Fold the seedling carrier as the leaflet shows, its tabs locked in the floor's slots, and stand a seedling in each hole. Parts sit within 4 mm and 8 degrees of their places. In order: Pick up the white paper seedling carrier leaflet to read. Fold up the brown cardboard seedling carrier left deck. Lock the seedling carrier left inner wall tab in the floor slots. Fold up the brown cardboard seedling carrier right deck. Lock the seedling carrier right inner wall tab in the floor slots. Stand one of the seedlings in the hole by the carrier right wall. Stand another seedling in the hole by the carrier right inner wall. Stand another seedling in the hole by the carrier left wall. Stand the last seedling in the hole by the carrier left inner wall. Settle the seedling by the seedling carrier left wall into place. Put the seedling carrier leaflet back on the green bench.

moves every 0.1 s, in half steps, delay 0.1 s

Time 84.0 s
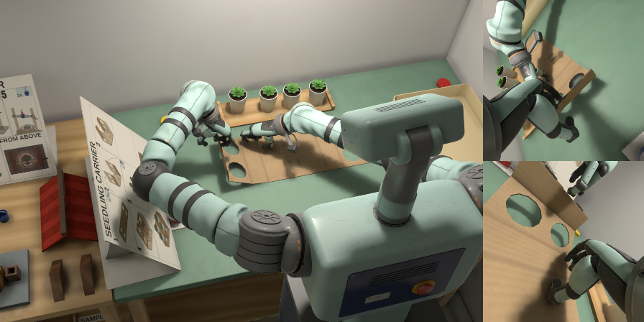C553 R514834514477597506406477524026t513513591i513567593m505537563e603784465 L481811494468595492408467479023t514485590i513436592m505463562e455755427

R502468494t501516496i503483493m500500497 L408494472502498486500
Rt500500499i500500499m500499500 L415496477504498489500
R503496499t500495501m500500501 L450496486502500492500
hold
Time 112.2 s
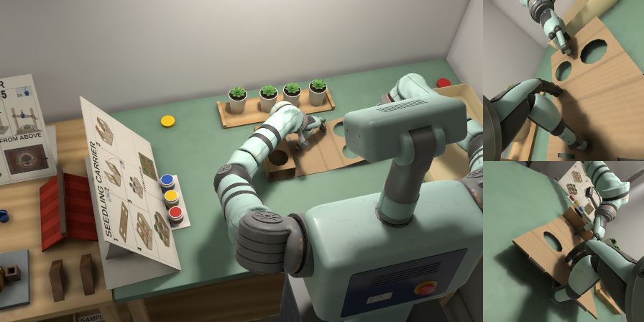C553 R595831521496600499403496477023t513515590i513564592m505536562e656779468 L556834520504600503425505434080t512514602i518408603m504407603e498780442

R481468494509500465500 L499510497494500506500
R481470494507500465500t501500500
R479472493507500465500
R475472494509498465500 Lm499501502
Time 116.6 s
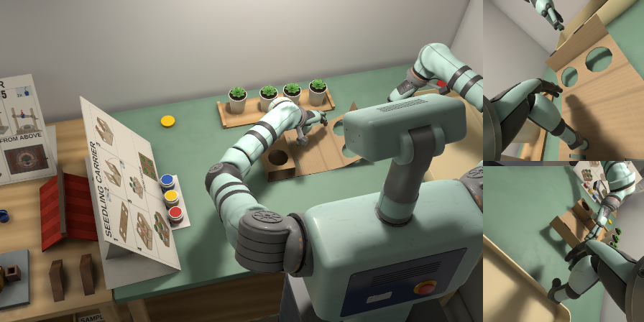C553 R618810527521598505405522478028t514513593i513568593m505537565e668761471 L556827520509599508425512435080t513514602i518408603m503408604e493779442

Rt500463498i504535496m498566524
Rt498468489i504522494m500563506
Rt499481488i503511494
hold
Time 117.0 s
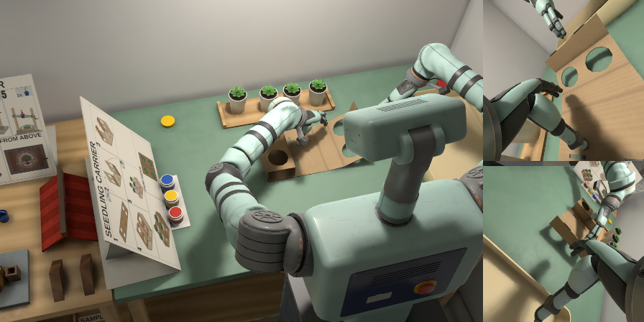C553 R618810527522598505405522478081t513473594i517606592m503602595e668761471 L556827520509599508425512435080t513514602i518408603m503408604e493779442

Ri501503499m500505498
R497498497t500502502i500499502m500498502 L499492497
R493502496t500508507i500492507m500492507 L491462495493502508500
R489506494t500511509i500488509m500488509 L480438489484506516500
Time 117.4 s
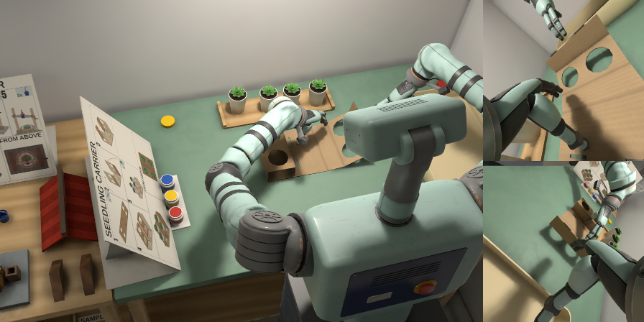C553 R618810527522598505405522478081t513470591i518609591m504609592e668761471 L555825520508599507425511435080t513514602i518408603m503408604e492779442

R487508494t500510507i500488508m500489508 L453454476490514511500
R485510493i500495504m500494504 L424482463497524501500
R483510493t500504502i500496502m500497502 L409496456501528496500
R485508493t500501501i500498501m500498501 L405500455502528494500
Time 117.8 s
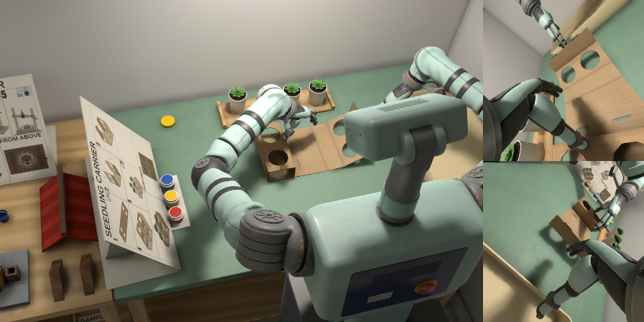C553 R615813526521598505405522478081t513482599i518597600m504597601e667763471 L541818513503600502415503447080t513514602i518408603m503408604e480774440

R487508494t500506502i500489504m500493502 L407502455501528496500
R487510494t500497498i500500501m500499500 L411502457501528496500
R487510494t500502500i500501500m499500500 L418506461502528494500
R487508494t500499499i500504498m500503499 L431512467502528494500
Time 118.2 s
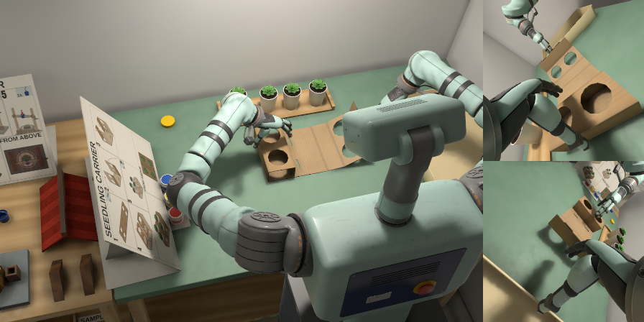C553 R612816525522598505405522478081t513483600i518593602m504594602e666764471 L524818505506600503407507464080t513514602i518408603m503408604e471775432

R487508494t501500500 L455518477501522496500
R487508494t500499500 L481522488501514498500
R480502491 L495518496
R471492491499500502500 L499514497
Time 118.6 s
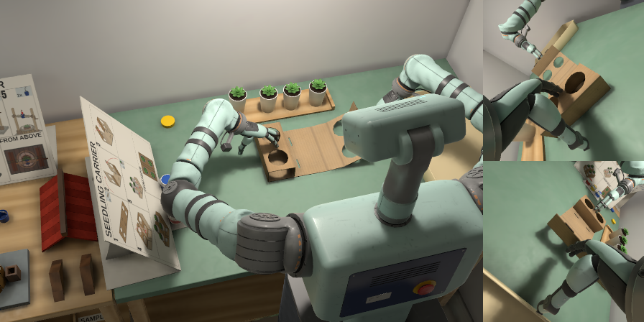C553 R609818524522597505405522478081t513483600i518595600m504596602e664766471 L516823502509600503403510478080t513514602i518408603m503408604e468776428

R464474488498500508500
R458462488497500516500 L501510498497500503500
R451462488495500522500
R445468487493500527500
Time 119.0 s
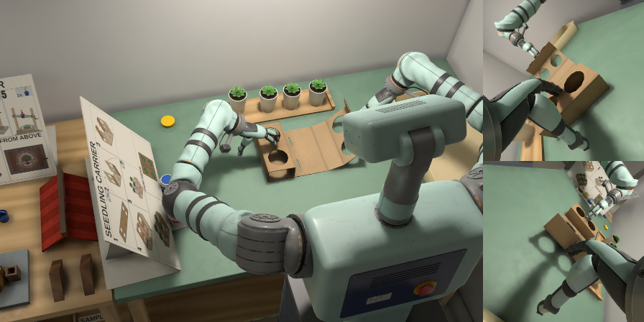C553 R601812522514599504404514477081t513483600i518595600m504595602e663766472 L515823502511599503403511478080t513514602i518408603m503407603e469777428

R442480485493500529500m499501500
R442494485492500531500
R444508484491500533500m499502500
R446518485492500531500m499503500
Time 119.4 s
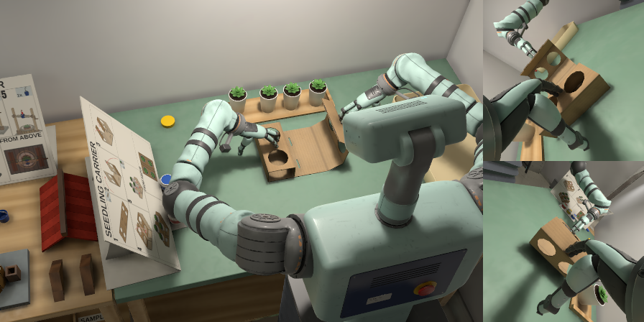C553 R587809519491600498403491477081t513483600i518595600m504594602e659770472 L515823502511599503403511478080t513514602i518408603m504407603e469777429

R450526486492500531500
R453532489492500531500m500502500 Lm500502502
R459538489492500531500
R464540488492502531500
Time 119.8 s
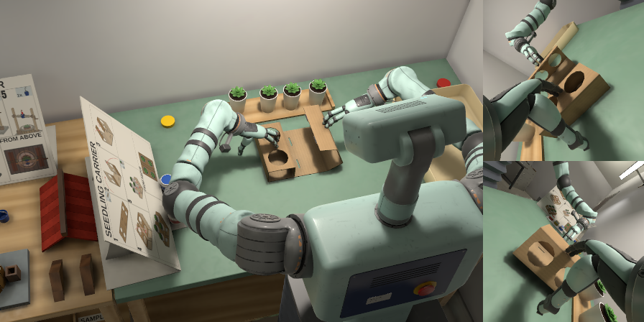C553 R575815516467594492408466478081t513483600i518595600m503597602e653779469 L515823502511599503403511478080t513514602i518408603m504407603e469777429

R469540492492502531500
R473538493494500532500
R475536492494500532500i500500501m500499500
R479534493493500529500
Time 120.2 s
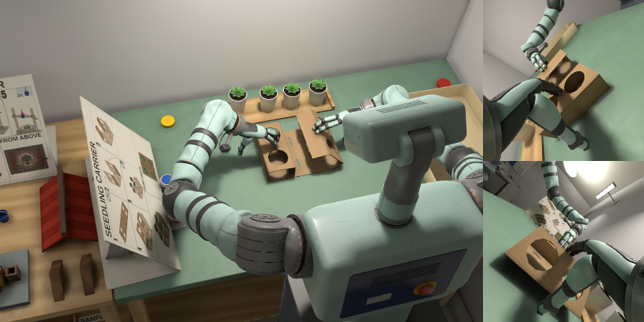C553 R568823514445582487420443481081t513483600i518596600m503598602e645789465 L515823502511599503403511478080t513514602i518408603m504407604e469777429

R487520496496500518500m500498500 Lm499502502
R496506499i500498501
R499508497
Rm501498500
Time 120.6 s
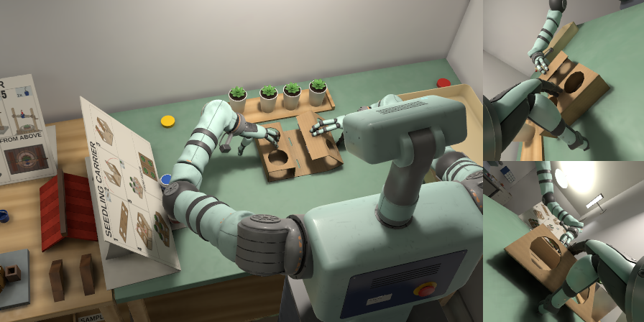C553 R565826514436576485426435483081t513483600i518596601m503597602e639792463 L515823502511599503403511478080t513514602i518408603m503407604e469777429

Ri501498500
Lm500502502
hold
Rt499500500m500501500 Lm501503501
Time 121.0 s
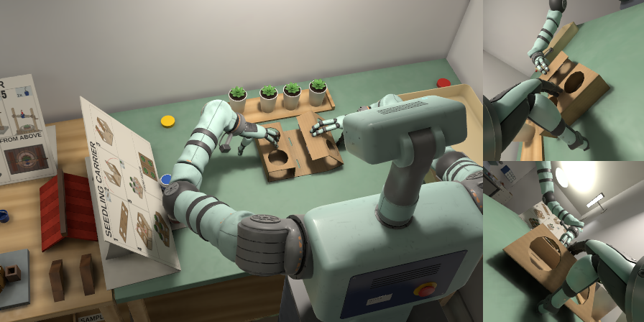C553 R565826514437576486426435483081t513483600i518595601m504596601e639792463 L515823502511599503403512478080t513514602i518408603m503407604e469777429

R497508497t499504503i500501500
R495508496499500502500
R492506498t499506503
R492502499t499509503i499497501m500498500
R486496498501498492500t499511504i499495502m500497501
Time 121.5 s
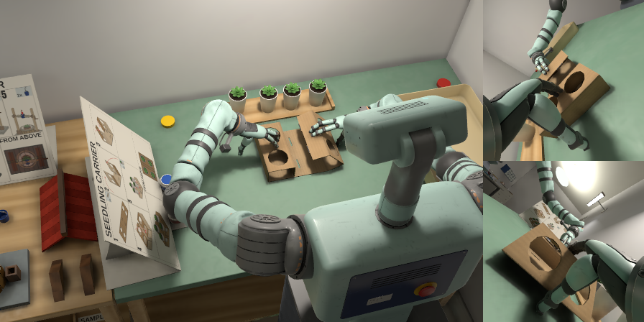C553 R565826514437577486425436483081t513484601i518596600m504597601e639792464 L516823502511599503403511478080t513514602i518408603m503408604e469777429

R478488495505500478500t500509502i500494502m500497501
R475482494508500469500t500507502
R471484491509500467500t500509502 Lm499503502
R468488490509500467500t499508502i499496501m500498500
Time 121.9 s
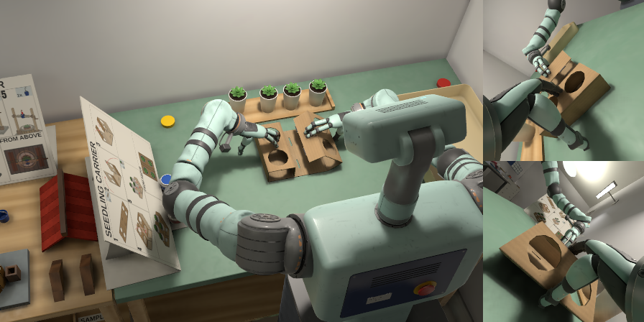C553 R561825513452587488415451480081t513491603i518592602m504594602e640789466 L516823502511599503403511478080t513514602i518408603m504408604e469777429

R467494491509500465500t500510503i499496502m500498501
R469500492509500465500i500495502
R471502491509500465500t500511503m500498501e478464529
R477508493509500465500t500507502i500497501m500499500
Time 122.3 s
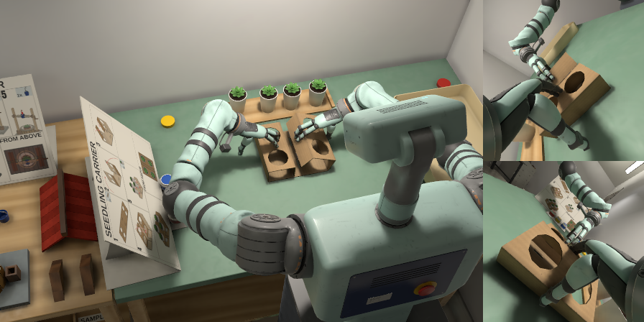C553 R556824512473596494406472478081t513492604i518592602m504593603e638784470 L516823502511599503403511478080t513514602i518408603m503408604e469777429

R483512494509500465500t501503501i500499500m500501500
R489512496509500465500
R494514498509500465500
R498512499506500475500
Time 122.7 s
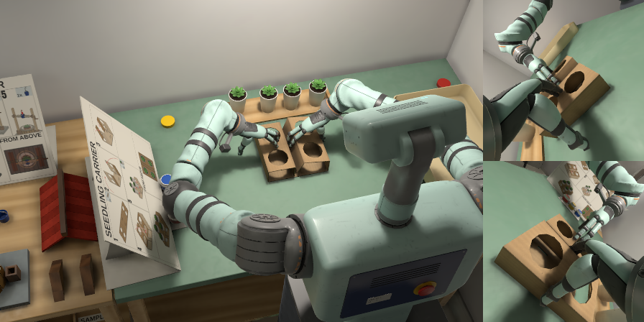C553 R552826511500600500403500477081t513492604i518592602m504593603e632777476 L515823502511599503403511478080t513514602i518408603m503407604e469777429

R496510499502500486500t500507502i500495503m500499501
Rt500507502i500497502
Rm500501500 Lm500502501
hold
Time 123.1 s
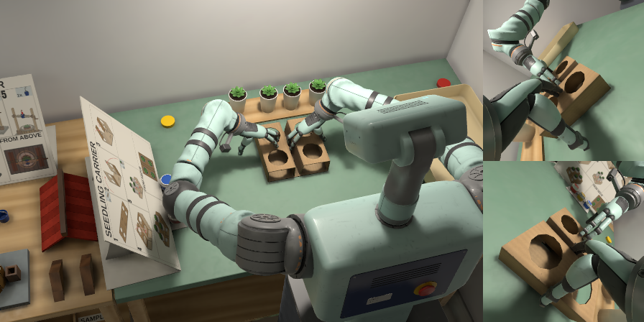C553 R552827511511599503403511477081t513491604i518591603m504591604e629774477 L516823502511599503403511478080t513514602i518408603m503408604e469777429

R503502499
R504502499
R504502499t500509502i500496501
R504502499
R504502499500500500500t500510502i500495501m500499500
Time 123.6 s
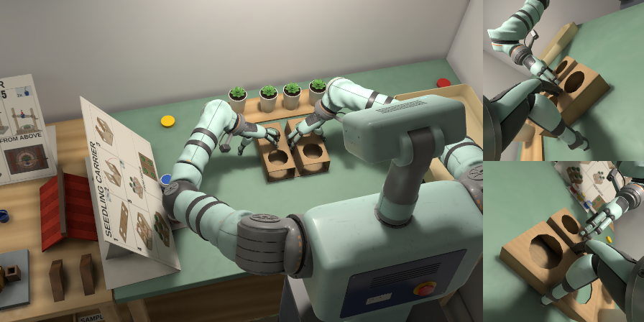C553 R553827511511599503403511477081t513493604i518592603m504592604e629774477 L515823502511599503403511478080t513514602i518408603m504407604e469777429

hold
Rt500509502i500494502m500497500
Rt500510502i500493502
Rt500512503i500492503m500497501
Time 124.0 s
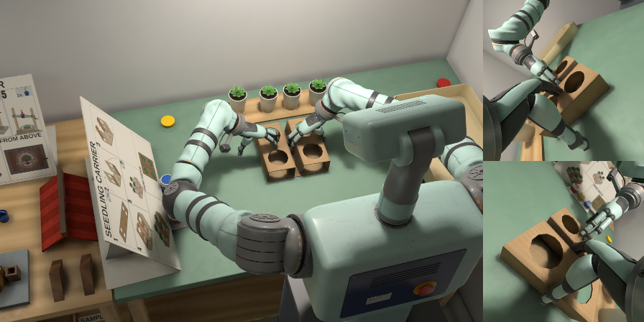C553 R553828511511599502403511477081t512494605i518591602m504592603e630774477 L515823502511599503403511478080t513514602i518408603m504407604e469777429

Lm499503502
hold
R502502501
hold
R504502501
R506502500499500502500t501515502
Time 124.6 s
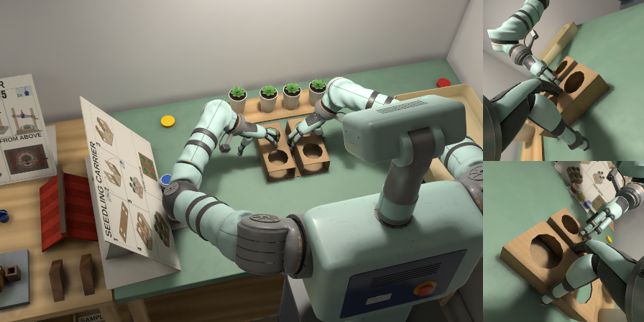C553 R553827511511599503403512477081t512493604i518591603m504591604e629774477 L515823502511599503403511478080t513514602i518408603m503407604e469777429

R508502501 Lm500504502
R506502502499500502500t501516503i499490503m500497501
R504500501
Rt500518502i499489503m500496500
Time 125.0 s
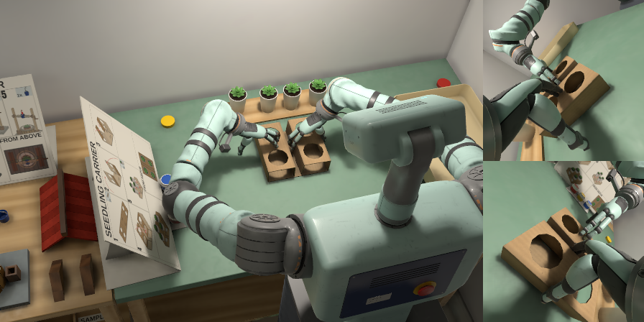C553 R553827511510599502403510477081t513495605i518591603m504591604e630774477 L515823502511599503403511478080t513514602i518408603m503407604e469777429

hold
Rt501520503i500489503
Rt501520502i500488503m500497500
Rt501522502
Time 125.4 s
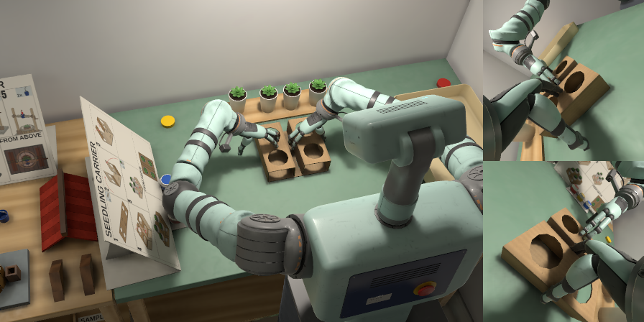C553 R554827511510599502403510477081t513495605i517590603m504590604e630774477 L515823502511599503403511478080t513514602i518408603m503407604e469777429

Rt501523502i499487503m500496501
Rt500523502
R503502499501500498500t500524502i499486503m501495501
Rt500526502i499485504
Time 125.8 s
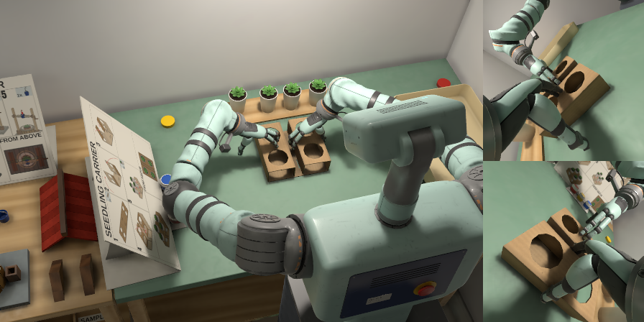C553 R554827511510599502403511477080t513496605i517589603m504589604e630774477 L515823502511599503403511478080t513514602i518408603m503407604e469777429

R502502501501500496500t501527501
R502504501502500494500t501528501i500484503
R502504501502500494500t501529501i500481503m500495500 Lm500504501
R503506499502500494500 L501510498
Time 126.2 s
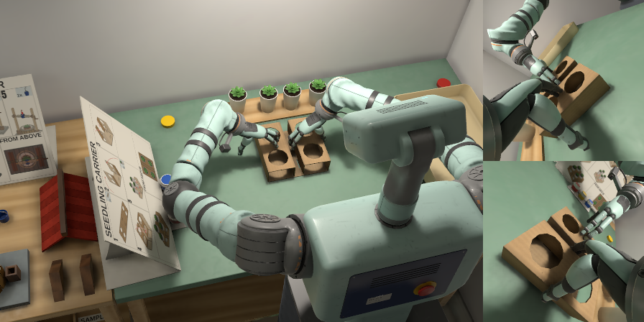C553 R553827511513599503403513478079t513497605i517590603m504588604e629774477 L515823502511599503403511478080t513514602i518408603m503407604e469777429

Rt501530501i499481504m500494501
Rt501532500m500493501
Rt501533500i500480504
hold
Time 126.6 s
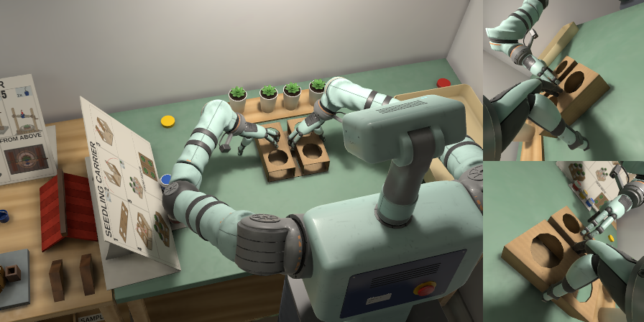C553 R553827511514599503404515478078t512498605i517589603m504588604e629773477 L515823502511599503403511478080t513514602i518408603m503407603e469777429

Rt502534499i500477504m500492501
R506504502500500500500t501527501i500483504m500495501 Lm500505502
R508504502499500504500t501519502i500488504m500498501
R508502501498500506500t500512502i500492503m500499500
R506502500500500506500t500509502i499493503m500501500
R504502501501500504500t500508502i499495502m500502500
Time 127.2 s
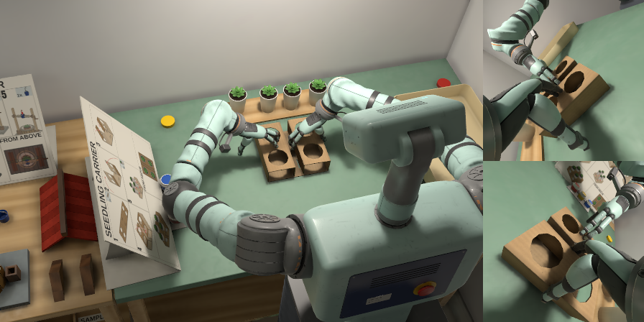C553 R554827511512599502403512478081t512496605i518591603m504589604e630774477 L515823502511599503403511478080t513514602i518408603m503407603e469777429

R504502501499500502500t501508501i500496501m500503499
Rt501507502i500496501 Lm501505502
Rt500506502i500497501
Rt500503501i500498501m499499500
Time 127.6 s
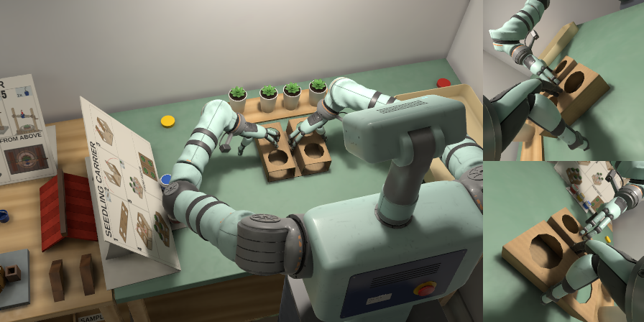C553 R554827512510599502403510478081t513494604i518591603m504592603e631775477 L515823502511599503403511478080t513514602i518408603m503407604e469777429

hold
Ri500498501 Lm500506502
Rm500500501
hold
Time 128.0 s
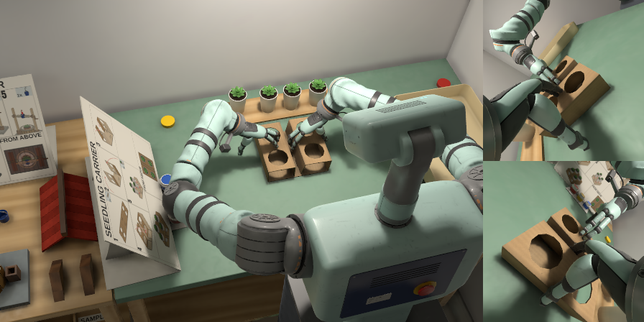C553 R554827511510599502403510477081t513492604i518592602m503592603e631775477 L515823502511599503403511478080t513514602i518408603m504407604e469777429

Rt500504501
Rm500499500 Lm500506503
R501502498
R499502497501500498500
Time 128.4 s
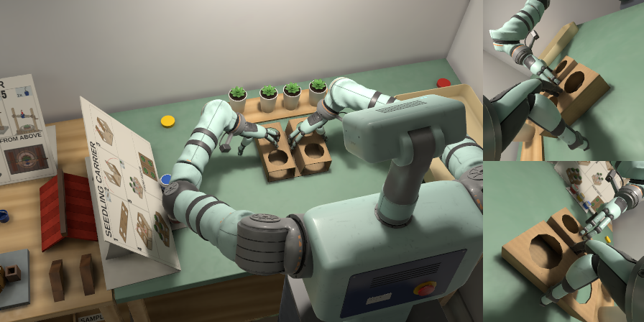C553 R554827511510600502403510477081t513492604i518593602m504593604e631775477 L515823502511599503403511478080t513514602i518408603m504407604e469777429

R498502499501500496500
R498502499502500494500
R500502500502500494500i499499500
Lm500505501
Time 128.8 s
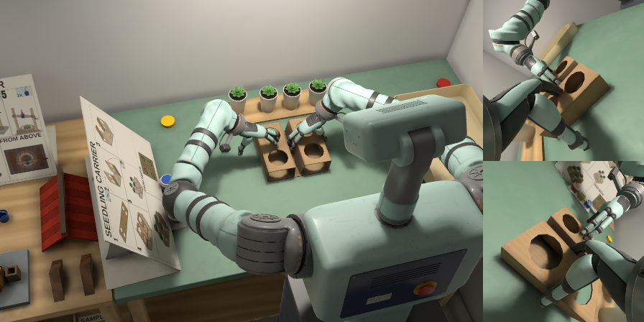C553 R553828511512599503403513477081t513491604i518592603m504593603e629774477 L515823502511599503403512478080t513514602i518408603m503408605e469777429

R503502499501500498500
hold
R502500501
Rt500508502i500496501m501498500
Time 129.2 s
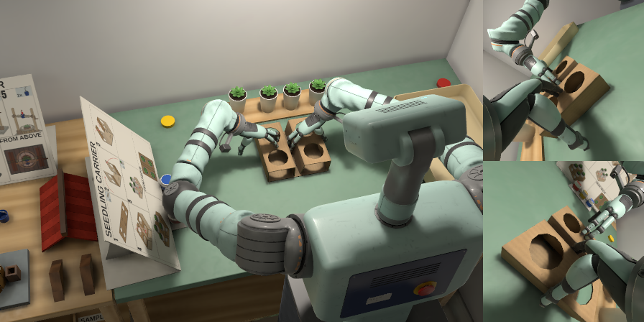C553 R553828511514599504404514477081t513492604i517593602m503593603e629774477 L516823502511599503403511478080t513514602i518408603m503408604e469777429

hold
R504500499
Rm500499500
hold
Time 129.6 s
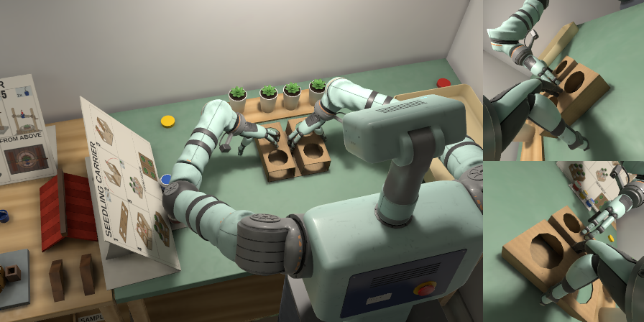C553 R554828511514599504404514477081t513493604i517592602m504592603e629774477 L515823502511599503403511478080t513514602i518408603m503407604e469777429

Rt500507502i500496502m500498501
Rt500508502
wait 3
R504502499499500502500
R504502499499500504500
hold
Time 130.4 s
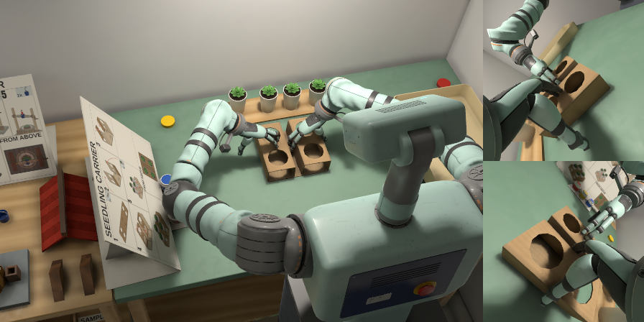C553 R554828511513599503404514477081t512493604i517592602m504592604e629774477 L515823502511599503403511478080t513514602i518408603m503407604e469777429

Rt500507502i501497501m499500500
R504502501
Lm500506502
hold
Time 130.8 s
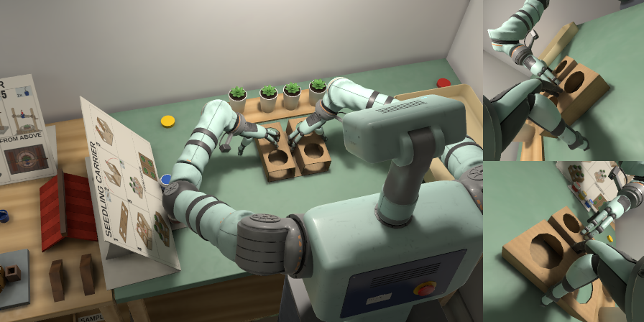C553 R554828511513599503403513477081t513493604i518592602m503593604e630774477 L515823502511599503403511478080t513514602i518408603m503407604e469777429

R503502499
R501502498501500498500
R500502500501500496500
R500504500502500494500
R501504498502500492500
R503504499 Lm501506502
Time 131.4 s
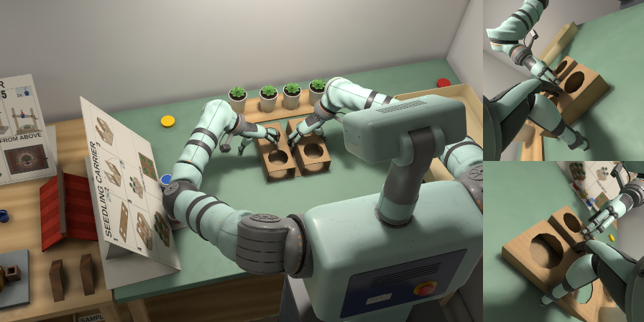C553 R554828511515599504404516478081t513492604i518592602m503593604e628773477 L516823502511599503403511478080t513514602i518408603m503408604e469777429

hold
hold
hold
R504502499i499497501m501498500
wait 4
R504502501
hold
hold
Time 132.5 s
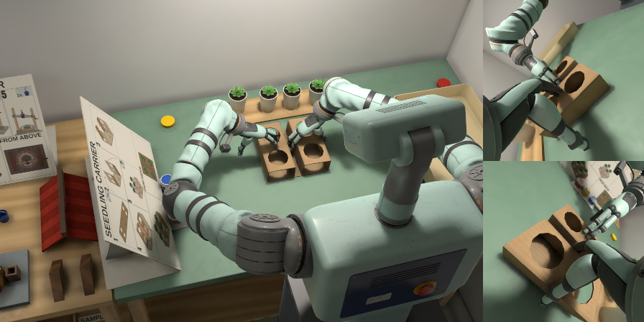C553 R554828511517598504404518478081t512493604i517593602m504593603e628773478 L515823502511599503403511478080t513514602i518408603m504407604e469777429

R504502499
R504502499499500502500
Lm500506502
R504502499499500502500
hold
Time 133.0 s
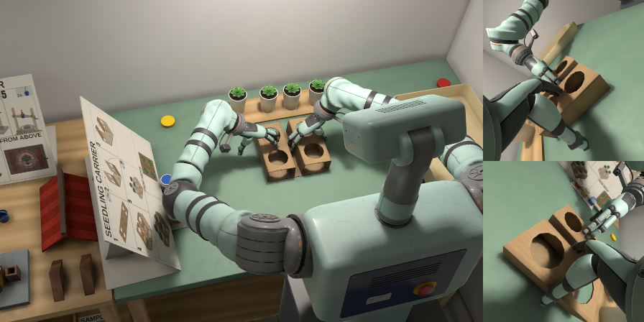C553 R554828511516599504404517477081t512493604i517593602m504593603e629773478 L515823502511599503403511478080t513514602i518408603m504407604e469777429

hold
R502500501499500502500
Lm500506503
R503500499499502502500
